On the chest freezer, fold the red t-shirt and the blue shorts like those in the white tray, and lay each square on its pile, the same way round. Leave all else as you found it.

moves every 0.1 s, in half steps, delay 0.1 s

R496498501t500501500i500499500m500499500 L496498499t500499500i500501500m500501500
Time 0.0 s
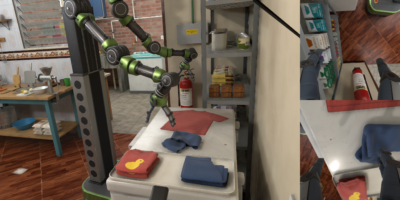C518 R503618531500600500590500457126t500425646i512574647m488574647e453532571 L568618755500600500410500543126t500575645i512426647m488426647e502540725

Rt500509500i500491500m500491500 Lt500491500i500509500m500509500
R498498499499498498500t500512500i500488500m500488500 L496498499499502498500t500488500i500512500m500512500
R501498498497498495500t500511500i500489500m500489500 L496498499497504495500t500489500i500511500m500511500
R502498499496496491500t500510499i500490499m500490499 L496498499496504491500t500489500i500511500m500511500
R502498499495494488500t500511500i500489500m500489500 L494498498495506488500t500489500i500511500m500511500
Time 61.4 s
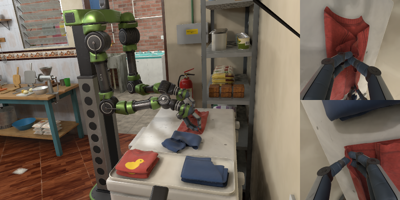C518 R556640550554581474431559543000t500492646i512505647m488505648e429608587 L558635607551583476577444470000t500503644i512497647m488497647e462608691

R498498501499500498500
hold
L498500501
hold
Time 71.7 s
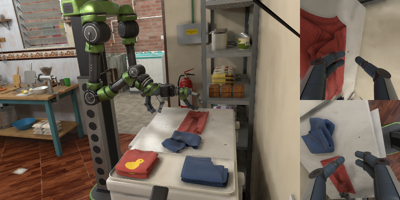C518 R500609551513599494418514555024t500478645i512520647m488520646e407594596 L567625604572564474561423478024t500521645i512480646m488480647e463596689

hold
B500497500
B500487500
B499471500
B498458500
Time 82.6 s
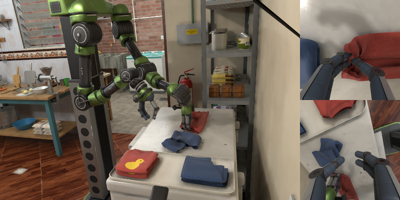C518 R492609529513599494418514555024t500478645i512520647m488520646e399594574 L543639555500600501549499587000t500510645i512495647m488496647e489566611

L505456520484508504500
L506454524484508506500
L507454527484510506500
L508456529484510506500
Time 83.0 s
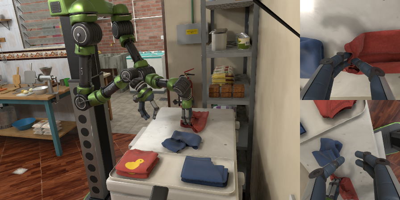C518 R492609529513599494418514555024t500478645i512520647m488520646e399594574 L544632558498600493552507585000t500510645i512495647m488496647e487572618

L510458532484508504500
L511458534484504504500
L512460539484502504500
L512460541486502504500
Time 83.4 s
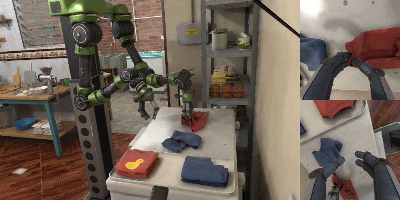C518 R492609529513599494418514555024t500478645i512520647m488520646e399594574 L545625563495599484555516582000t500509645i512495647m488496647e487577625

L512464545486502504500
L512466545486502504500
L514470547486502506500
L514474547484502506500
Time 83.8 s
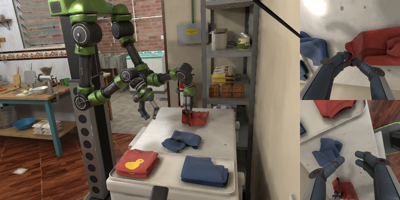C518 R492609529513599494418514555024t500478645i512520647m488520646e399594574 L548620569492597476555524580000t500509645i512495647m488496647e487581631

L515478550486500504500
L515482550486500504500
L515484552488498505500
L515486552488498505500
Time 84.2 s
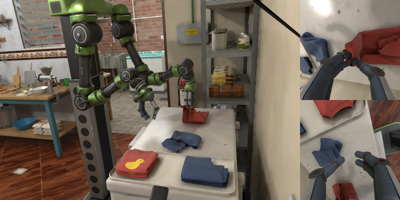C518 R492609529513599494418514555024t500478645i512520647m488520646e399594574 L550616577489594469555532577000t500509645i512495647m488496647e487583637

L517488552486498504500
L516490554486498504500
L517492552486498506500
L517496552488498507500
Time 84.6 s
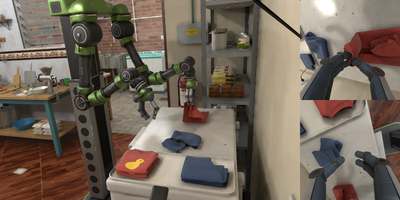C518 R492609529513599494418514555024t500478645i512520647m488520646e399594574 L553614585487591462553539575000t500509645i512495647m488496647e487585642

L517502552490496507500
L517506552490494506500
L517510552490494506500
L517514552490494507500
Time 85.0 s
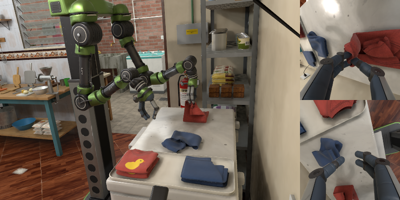C518 R492609529513599494418514555024t500478645i512520647m488520646e399594574 L556615593484588456550546574000t500509645i512495647m488496647e487587647

L517516552490494507500
L515518550490494507500
L514520547490494507500
L512522545492494508500
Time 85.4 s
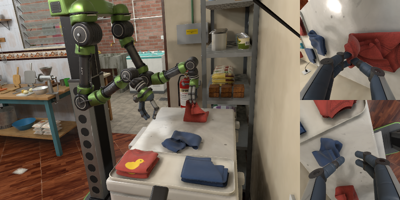C518 R492609529513599494418514555024t500478645i512520647m488520646e399594574 L559617601482585450545552572000t500509644i512495647m488496647e487588652

L512524541492494506500
L511524536492494506500
L508524531492494506500
L507522527494494507500
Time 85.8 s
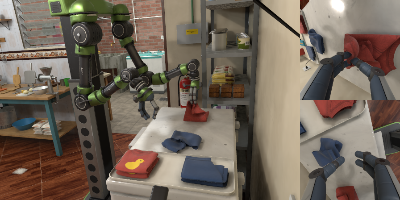C518 R492609529513599494418514555024t500478645i512520647m488520646e399594574 L561621607480581445540557571000t500509644i512495647m488496647e487588656

L506520522
L503516518497496503500
L503510511
L500506506498498501500
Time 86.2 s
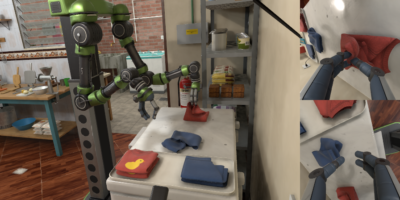C518 R492609529513599494418514555024t500478645i512520647m488520646e399594574 L562625610479579443537560571000t500509644i512495647m488496647e488589658

hold
hold
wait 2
L499500504
L500504506498500501500
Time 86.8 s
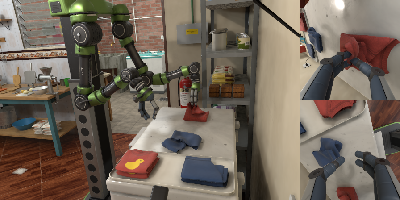C518 R492609529513599494418514555024t500478645i512520647m488520646e399594574 L562625611479579442536561570000t500509644i512495647m488496647e488589658

L501508511
L503512513495498503500
L502514515495498503500
L502516515495498505500
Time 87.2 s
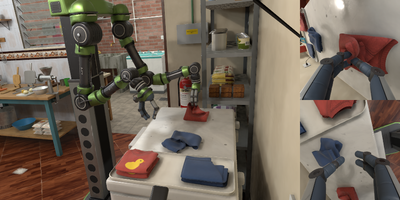C518 R492609529513599494418514555024t500478645i512520647m488520646e399594574 L563627612479578441535562570000t500509644i512495647m488496647e488589659

L502518515495498505500
L502520515495496505500
L503520513495496503500
L503520513495496503500
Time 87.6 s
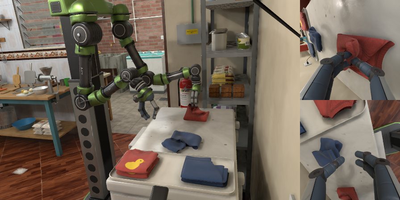C518 R492609529513599494418514555024t500478645i512520647m488520646e399594574 L564630614478576438533565568000t500509644i512495647m488496647e488589660

L503522513497498503500
L503522511496498505500
L501522511497496503500
L502520509497496503500
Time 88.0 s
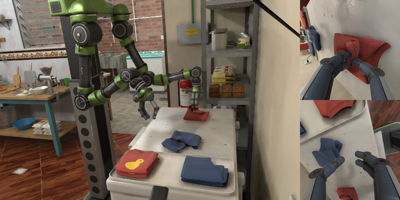C518 R492609529513599494418514555024t500478645i512520647m488520646e399594574 L564633616477574436530568567000t500509644i512495647m488496647e488589661

L500516506
L501510504498498501500
hold
hold
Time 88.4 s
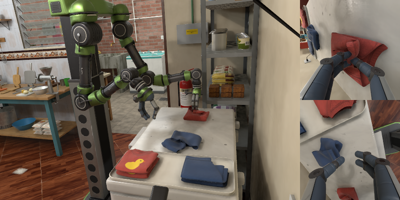C518 R492609529513599494418514555024t500478645i512520647m488520646e399594574 L565636617477572435528569567000t500509644i512495647m488496647e488589662

L498500501
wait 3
L498496499t500475486i500522488
L498494499t500483491i500513492m500512493
L499492498t500500498i500497498m500496498
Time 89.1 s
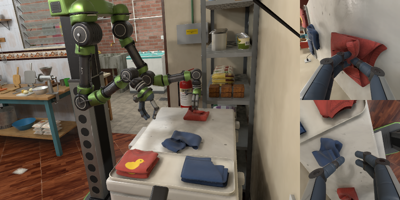C518 R492609529513599494418514555024t500478645i512520647m488520646e399594574 L565637618477572434528569567000t500509644i512495647m488496647e488589662

L499492498t500512501i500485500m500484500
L497492497t500514501i500484500m500483500
L497492497t500514502i500485500m500484501
L496492499t500506501i500493500m500493501
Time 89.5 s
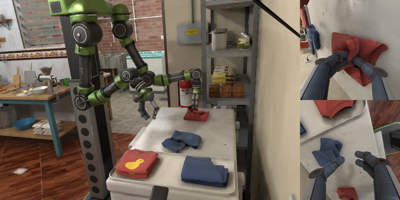C518 R492609529513599494418514555024t500478645i512520647m488520646e399594574 L565636617477572434528569567015t500517645i512485647m488485646e488589662

L498492499t500501500i500498500m500498500
Lt500499500m500501500
L499496502i500501500
hold
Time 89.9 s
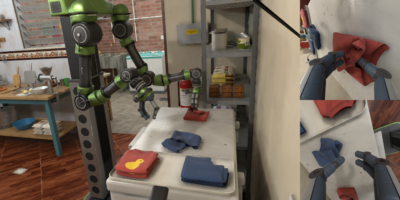C518 R492609529513599494418514555024t500478645i512520647m488520646e399594574 L565635617477572434528569567027t500523645i512478646m488478647e488589662

L501498504
L500498506
L502496509
L503496513
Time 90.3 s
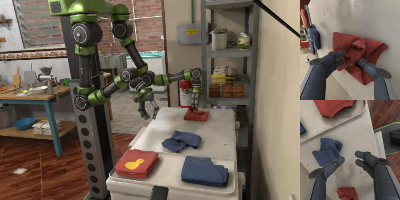C518 R492609529513599494418514555024t500478645i512520647m488520646e399594574 L565634617477572434528569566026t500522645i512479646m488479647e489589662

L505494518
L504492522
L504490522
L503488518502502501500
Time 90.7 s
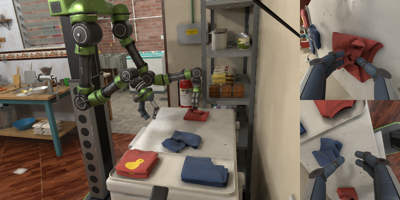C518 R492609529513599494418514555024t500478645i512520647m488520646e399594574 L566634620477572434528569566026t500522645i512479646m488479647e489588662

L503486513504502499500
L502482509507502496500
L500480506510502494500
L500478506512502493500
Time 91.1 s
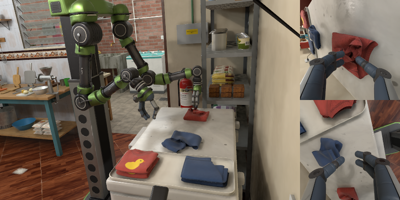C518 R492609529513599494418514555024t500478645i512520647m488520646e399594574 L567632622477573436528568567026t500522645i512479646m488479647e490588663

L498476506512502493500
L499474504512502493500
L498474501510502494500
L498478501507502496500
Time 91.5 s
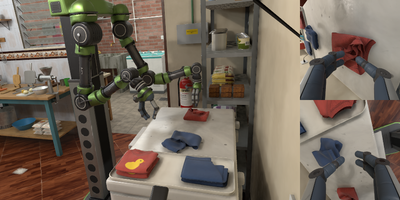C518 R492609529513599494418514555024t500478645i512520647m488520646e399594574 L567628623479578441532562572026t500522645i512479646m488479647e489588662

L499484502505502497500
L499490502
hold
hold
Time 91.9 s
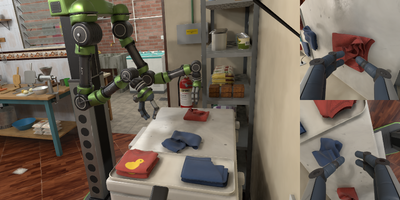C518 R492609529513599494418514555024t500478645i512520647m488520646e399594574 L567626624480581444534559573026t500522645i512479646m488479647e490588661

hold
L498498499502500499500
L496498499502502499500
L495496496505504497500
L493494494505506495500
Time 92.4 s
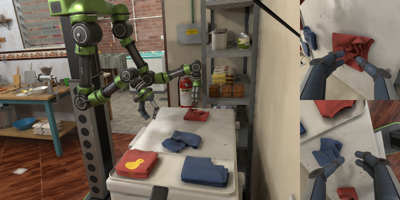C518 R492609529513599494418514555024t500478645i512520647m488520646e399594574 L567625623480581445534558574026t500522645i512479646m488479647e490588661

L494492490510510493500
L493490488511512489500
L492490485516514488500
L490488485519516485500
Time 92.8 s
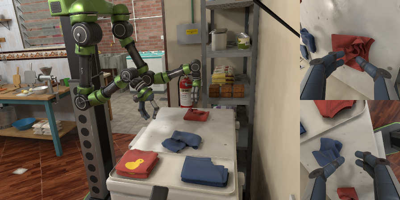C518 R492609529513599494418514555024t500478645i512520647m488520646e399594574 L566625622481584450539554575026t500522645i512479646m488479647e489588660

L488488482521520483500
L489488480522522481500
L488490478524524482500
L486490477524524480500
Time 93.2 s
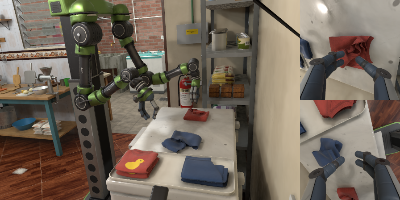C518 R492609529513599494418514555024t500478645i512520647m488520646e399594574 L565623620484591461551541575026t500522645i512479646m488479647e487589657

L486492477524524480500
L486492477524524480500
L486492475524524480500
L486494475524524480500
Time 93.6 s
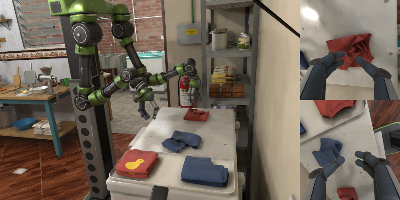C518 R492609529513599494418514555024t500478645i512520647m488520646e399594574 L563622616490597476565525572026t500522645i512479646m488479647e483590655

L488494478524524480500
L488496478524524480500
L488496478524524480500
L486498477524524480500
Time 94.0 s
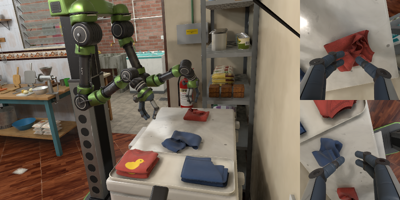C518 R492609529513599494418514555024t500478645i512520647m488520646e399594574 L561621613499599490576507564026t500522645i512479646m488479647e480590652

L486498477524524480500
L486500477525522478500
L486500477525518478500
L484500477522512475500
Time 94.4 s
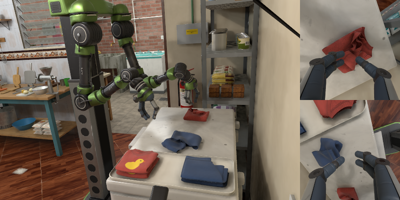C518 R492609529513599494418514555024t500478645i512520647m488520646e399594574 L560621609510599503584490553026t500522645i512479646m488479647e475591651

L484502475520506472500
L483504472519502470500
L483508472517500469500
L481508470517500469500
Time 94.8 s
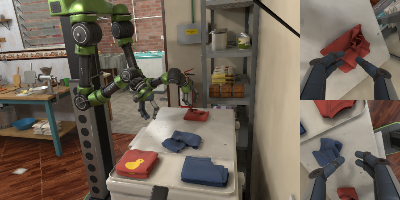C518 R492609529513599494418514555024t500478645i512520647m488520646e399594574 L558621605525596515583471547026t500522645i512479646m488479647e471592650

L483510472517500469500
L483512472517500469500
L484514475517500469500
L486516475517500469500
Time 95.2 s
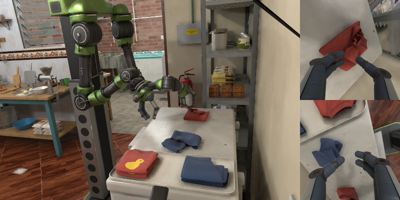C518 R492609529513599494418514555024t500478645i512520647m488520646e399594574 L556623601541588524577453543026t500522645i512479646m488479647e468592649

L489516480517500469500
L490516485517500469500
L493516490516500471500
L495518495513500475500
